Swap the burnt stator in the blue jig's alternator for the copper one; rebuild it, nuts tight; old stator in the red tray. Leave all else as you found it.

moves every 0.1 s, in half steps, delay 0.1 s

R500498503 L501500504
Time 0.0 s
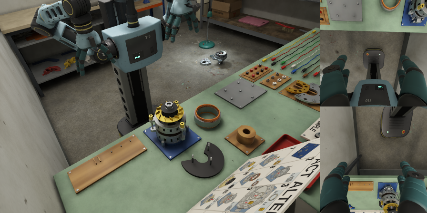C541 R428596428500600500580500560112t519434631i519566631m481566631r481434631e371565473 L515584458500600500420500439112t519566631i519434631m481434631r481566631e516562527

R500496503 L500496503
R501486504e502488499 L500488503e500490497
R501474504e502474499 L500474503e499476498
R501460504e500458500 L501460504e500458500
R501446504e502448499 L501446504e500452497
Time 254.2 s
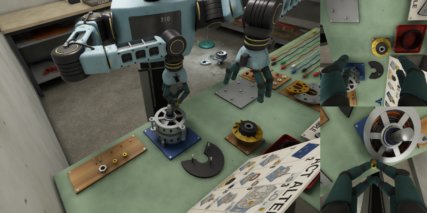C541 R505623400500600500400500505006t519490630i519512630m481504628r481495628e430568382 L558598377500600500559500419108t519562632i519438631m481438631r481563631e605544437

R521498491500662500500
R517498487500662500500
R513498485500662500500
R508498481500660500500
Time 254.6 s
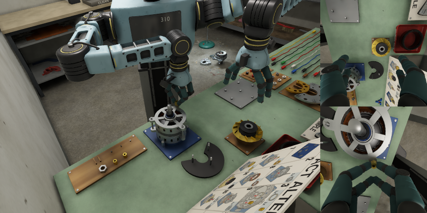C541 R509623398500600500441500581006t519490630i519512630m481504628r481495628e433568382 L558598377500600500559500419108t519562632i519438631m481438631r481563631e605544437

R504498479499660498500
R499498478499660498500
R494498479498652501500t500523487i500466477m500471479r500529479e496492501 Le499502498
R493498488500608500500t500508496i500487494m500489494r500511494
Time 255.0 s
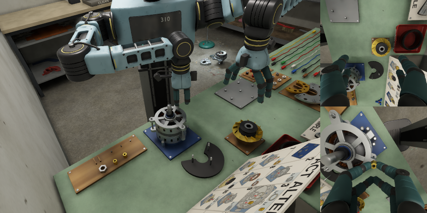C541 R509623394500600500523500597006t519489630i519512630m481504628r481495628e433568382 L558598377500600500559500419108t519562632i519438631m481438631r481563631e605544437

R495498494500558500500t500499500i500501500m500501500r500499500
R497498500500516500500t500497500i500503500m500503500r500497500
R498498504500490500500t500496500i500505500m500504500r500496500
R500498510498444501500t500492500i500508500m500511501r500490501
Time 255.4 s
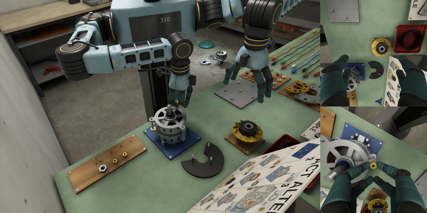C541 R509623393500600500545500590013t519485630i519515631m481508629r481491629e433567382 L558598377500600500559500419108t519562632i519438631m481438631r481563631e605544438

R501498517500400500500t500492501m500512502r500489502
R500500523500364500500t500496501m500510502r500491502
R495500526500348500500i500501500m500506501r500494501
R491500527500342500500r500497501
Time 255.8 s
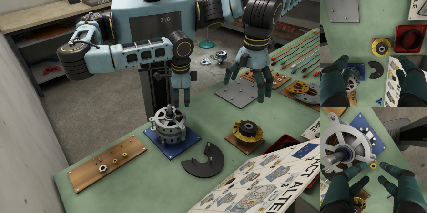C541 R509623396500600500484500599026t519479631i519521631m481519631r481481630e434567382 L558598377500600500559500419108t519562632i519438631m481438631r481563631e605544437

R487498525500340500500
R481498522500340500500
R478498517500340500500r500499500
R476500511500340500500
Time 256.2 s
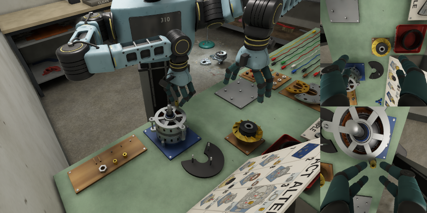C541 R507623399500600500414500551026t519479631i519521631m481520631r481479631e432568382 L558598377500600500559500419108t519562632i519438631m481438631r481563631e605544437

R474500505500340500500r500501500
R473500501500340500500t500508498i500489497m500489497r500512497
R472498496502340499500t500505500i500496500m500496500r500504500
R476498491502340499500t500504501i500497501m500497501r500504501
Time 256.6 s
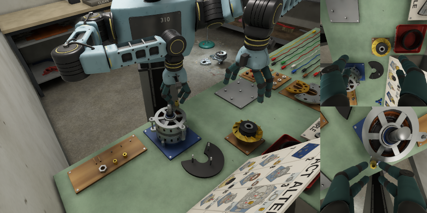C541 R503623399500600500406500466015t519484630i519515629m481515630r481485630e428568382 L558598377500600500559500419108t519562632i519438631m481438631r481563631e605544437

R479500489500348500500t500503501i500499502m500499502r500502501
R486500491500392500500t500505500i500497501m500497501r500504500
R492500496500442500500t500505500i500495500m500495500r500505500
R496500501500484500500t500503499i500496499m500496499r500504499
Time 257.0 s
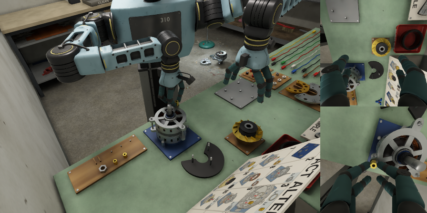C541 R501623398500600500446500416011t519487632i519514632m481513631r481488631e426568382 L558598377500600500559500419108t519562632i519438631m481438631r481563631e605544437

R500500503500510500500t500517491i500474486m500475486r500524487
R503500508500556500500t500528482i500459470m500462471r500538471
R510498513500602500500t500528481i500459467m500465471r500534471
R515498513500636500500t500527483i500459469m500467474r500533474
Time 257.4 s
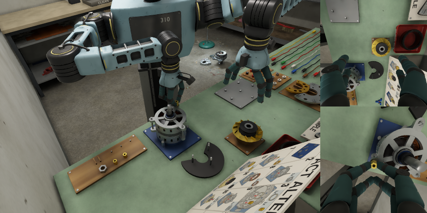C541 R501623398500600501429500429006t519490630i519512630m481505628r481496628e427569382 L558598377500600500559500419108t519562632i519438631m481438631r481563631e605544437

R520498513500652500500t500528483i500459468m500467473r500533473
R520498507499658498500t500529481i500457465m500465470r500535470
R522498503499660498500
R520498497499660498500
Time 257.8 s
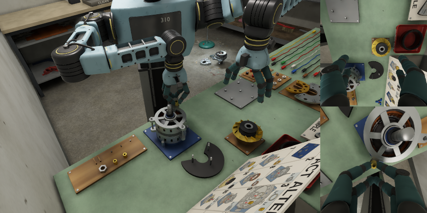C541 R505623400500600500400500505006t519490630i519512630m481505628r481496628e430569382 L558598377500600500559500419108t519562632i519438631m481438631r481563631e605544437

R520498493500660500500
R516498488500660500500
R512498483500662500500e516492501
R508498481500662500500e508490501 Le500506497
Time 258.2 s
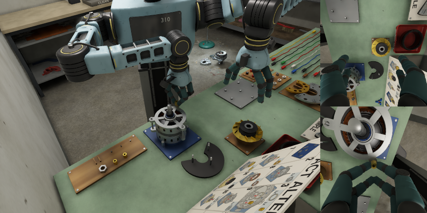C541 R509623398500600500440500580006t519490630i519512630m481505628r481496628e433568382 L558598377500600500559500419108t519562632i519438631m481438631r481563631e605544437

R504498479500662500500
R499498478500660500500
R494498479498652501500
R492498486498612501500
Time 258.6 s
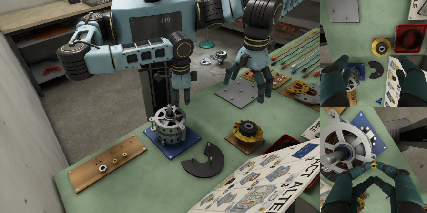C541 R509623394500600500523500597006t519490630i519512630m481505628r481496628e433567382 L558598377500600500559500419108t519562632i519438631m481438631r481563631e605545437

hold
R496496501500528500500
hold
hold
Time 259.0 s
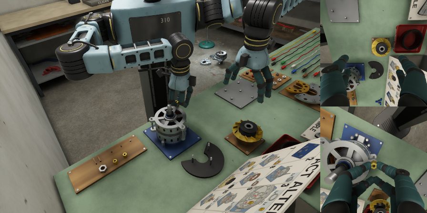C541 R509623392500600500550500587006t519490630i519512630m481505628r481496628e433567382 L558598377500600500559500419108t519562632i519438631m481438631r481563631e605545437

R498498504
R498498504500498500500t500523487i500465476m500472479r500528479
R498496504500494500500t500508496i500487494m500489494r500511494
R499496506500492500500t500499500i500501500m500501500r500499500
R499496506500488500500t500497500i500503500m500503500r500497500
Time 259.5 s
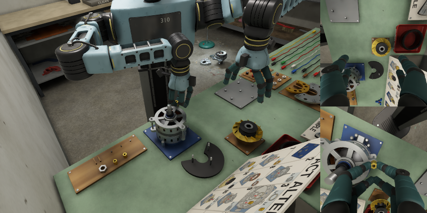C541 R509623393500600500549500587008t519488630i519512630m481506628r481495628e433567382 L558598377500600500559500419108t519562632i519438631m481438631r481563631e605545437

R498498507500480500500t500496500i500505500m500504500r500495500
R499498511500442500500t500493500i500509500m500510501r500490501
R501500517500400500500t500492500i500506500m500510502r500489502
R500500523500364500500t500496500m500509502r500490502
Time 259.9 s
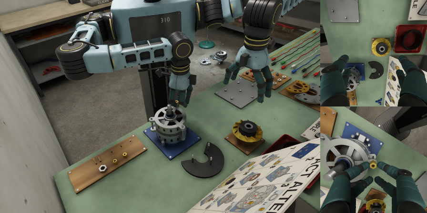C541 R509623394500600500532500595021t519482630i519519631m481513629r481488629e433567382 L558598377500600500559500419108t519562632i519438631m481438631r481563631e605545437

R497500525500348500500t500499501m500506502r500494502
R491498527500342500500r500496501
R485498524500340500500
R480498520499340498500
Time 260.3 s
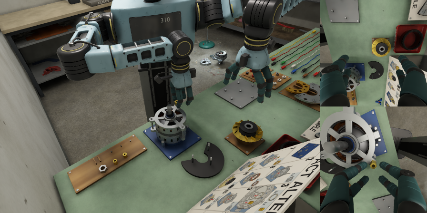C541 R509623397500600500453500588026t519479631i519521631m481520631r481480631e433567382 L558598377500600500559500419108t519562632i519438631m481438631r481563631e605545437

R478500517499340498500m500501500
R476500511500340500500
R473500508500340500500t500501500m500499500
R473498501500340500500t500508498i500491498m500489497r500510498
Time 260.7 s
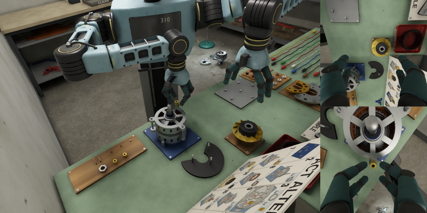C541 R505623400500600500402500520025t519479631i519521631m481521631r481479631e430568382 L558598377500600500559500419108t519562632i519438631m481438631r481563631e605545437

R474498495500340500500t500505500i500496501m500495500r500504501
R476498491500340500500t500505500i500497501m500496501r500504501
R479500489500348500500t500503501i500497501m500498501r500503501
R486500491500392500500t500505500i500496500m500496500r500505500
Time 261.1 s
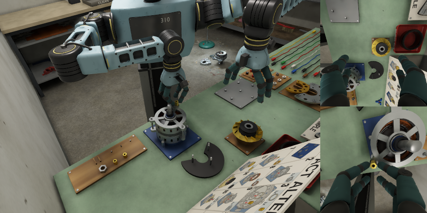C541 R502623399500600500422500438015t519485631i519516631m481515631r481484631e427568382 L558598377500600500559500419108t519562632i519438631m481438631r481563631e605545437

R492500496500444500500t500499500i500495500m500495500r500505500
R496500501500484500500t500507497i500490496m500490496r500510496
R500500503500510500500t500522488i500470482m500471482r500529482
R504500509500554500500t500532479i500457464m500460466r500540465
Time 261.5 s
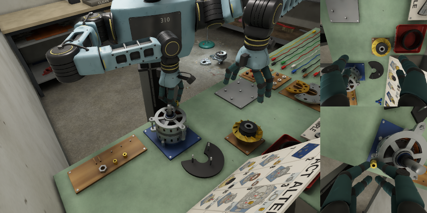C541 R500623398500600501447500415009t519488631i519513631m481507629r481493629e426569382 L558598377500600500559500419108t519562632i519438631m481438631r481563631e605545437

R510498513500600500500i500457464
R515498513500636500500t500530480i500457463m500464468r500536468
R520498513499652498500t500531479i500456461m500463466r500537466
R523498507499658498500t500532478i500455460m500463465r500538465
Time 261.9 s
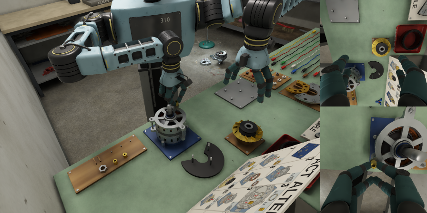C541 R502623399500600501412500453006t519489630i519512630m481504628r481495628e428569382 L558598377500600500559500419108t519562632i519438631m481438631r481563631e605545437

R522498503499660498500
R522498496500660500500
R521498491500662500500
R517498487500662500500
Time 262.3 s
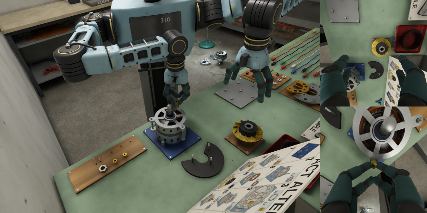C541 R506623399500600500407500537006t519490630i519511630m481504628r481495628e432569382 L558598377500600500559500419108t519562632i519438631m481438631r481563631e605545437

R512498483500662500500
R507498480499660498500
R503498478498660501500
R497498477498660501500
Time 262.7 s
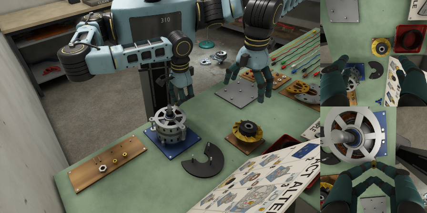C541 R509623396500600500470500595006t519490630i519511630m481504628r481495628e434568382 L558598377500600500559500419108t519562632i519438631m481438631r481563631e605545437

R493498480500652500500t500525485i500463473m500470476r500531476e497492500
R492498486500608500500t500509496i500485493m500488493r500512493
R494498495500558500500t500499500i500501500m500501500r500499500
R496498501500516500500t500497500i500503500m500503500r500497500
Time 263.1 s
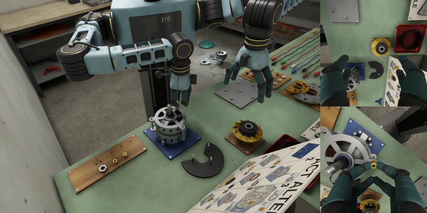C541 R509623393500600500542500591008t519489630i519512630m481505628r481494628e433567382 L558598377500600500559500419108t519562632i519438631m481438631r481563631e605544437

R496498505498490501500t500496500i500505500m500504500r500496500
R500498513500444500500t500492500i500508500m500510501r500490501
R502498519500400500500t500492501i500506500m500511502r500489502
R500498523500364500500t500496501m500510502r500491502
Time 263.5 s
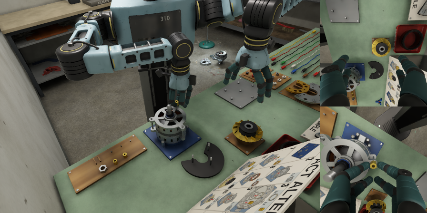C541 R509623394500600500532500595021t519481630i519519631m481512629r481487629e433567382 L558598377500600500559500419108t519562632i519438631m481438631r481563631e605544437

R497500525500348500500m500506502r500494502
R489500526499342498500m500504501
R487500525500340500500m500502501
R481498522500340500500
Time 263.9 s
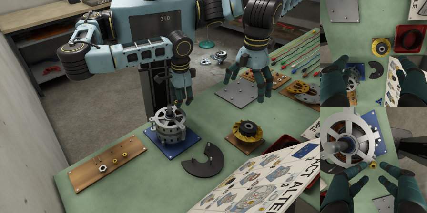C541 R508623397500600500453500588025t519479631i519521631m481520631r481480631e433567382 L558598377500600500559500419108t519562632i519438631m481438631r481563631e605544437

R478498517500340500500r500499500
R476498511500340500500
R472500506500340500500r500501500
R473500501500340500500t500507498i500490497m500489496r500512496
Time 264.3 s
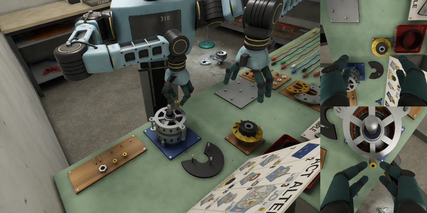C541 R505623400500600500402500520025t519479631i519521631m481521631r481479631e430567382 L558598377500600500559500419108t519562632i519438631m481438631r481563631e605544437

R472500496500340500500t500504500i500497500m500495500r500505500
R476500491500340500500t500504501i500497501m500496501r500503501
R479498489500348500500t500503501i500499502m500499502r500501502
R486498491500392500500t500504500i500497501m500496501r500504501
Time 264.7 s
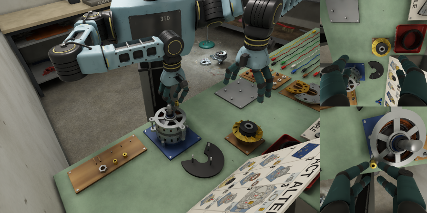C541 R502623399500600500422500438016t519484631i519516630m481515631r481485631e426568382 L558598377500600500559500419108t519562632i519438631m481438631r481563631e605544437

R492498496500442500500t500505500i500496500m500495500r500505500
R496500501500484500500t499500500i500495500
R500500503500510500500t500509496i500486494m500486494r500514494
R504500509500556500500t500522488i500467480m500469480r500531480
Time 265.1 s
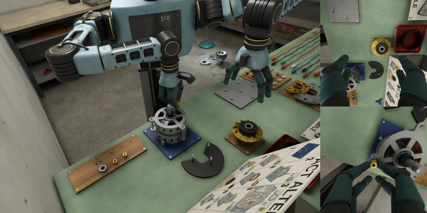C541 R500623398500600500447500415011t519487631i519514632m481510631r481490631e425568382 L558598377500600500559500419108t519562632i519438631m481438631r481563631e605544437

R510500513500600500500t500530480i500458466m500462467r500538467
R517498515500636500500t500527483i500461470m500467472r500533472
R520498513500652500500i500461471m500467473r500533473
R523498507500658500500t500528483i500460469m500465471r500535471
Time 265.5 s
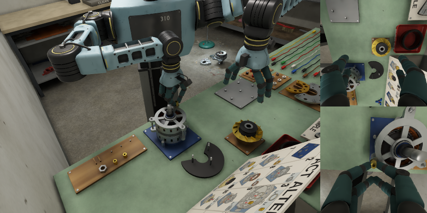C541 R502623399500600500412500453006t519489630i519512630m481505628r481496628e428568382 L558598377500600500559500419108t519562632i519438631m481438631r481563631e605544437

R522498503499660498500t500528482i500459467m500465470r500535470
R522498496499660498500
R520498493499660498500
R517498487500660500500
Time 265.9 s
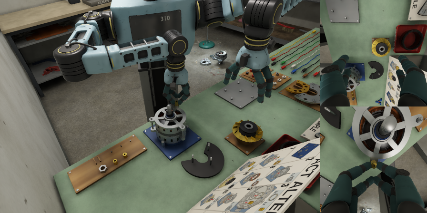C541 R506623399500600500407500537006t519489630i519512630m481505628r481496628e432568382 L558598377500600500559500419108t519562632i519438631m481438631r481563631e605544437

R512498483500662500500
R507498480500662500500
R503498478498662501500
R497498477498660501500
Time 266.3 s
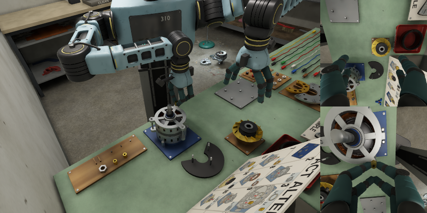C541 R509623396500600500470500595006t519489630i519512630m481505628r481496628e434568382 L558598377500600500559500419108t519562632i519438631m481438631r481563631e605544437

R491498479498652501500e494492499 Le497500500
R492498486499612498500
hold
R494498499500528500500
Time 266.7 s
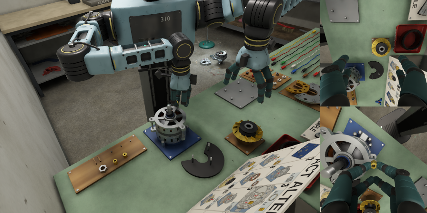C541 R509623393500600500543500590006t519489630i519512630m481505628r481496628e433568382 L558598377500600500559500419108t519562632i519438631m481438631r481563631e605544437

hold
hold
hold
R498498504500496500500t500522488i500466478m500471479r500529479
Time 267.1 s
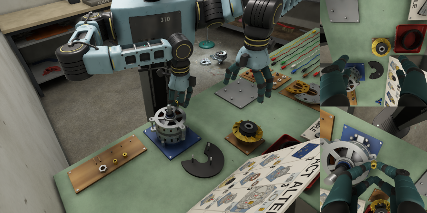C541 R509623392500600500550500587006t519489630i519512630m481505628r481496628e433567382 L558598377500600500559500419108t519562632i519438631m481438631r481563631e605544438

Rt500508497i500487495m500489495r500511495
R496496505500494500500t500499500i500501500m500501500r500499500
R496496505500494500500t500497500i500503500m500503500r500497500
R498486504t500496500i500505500m500504500r500496500
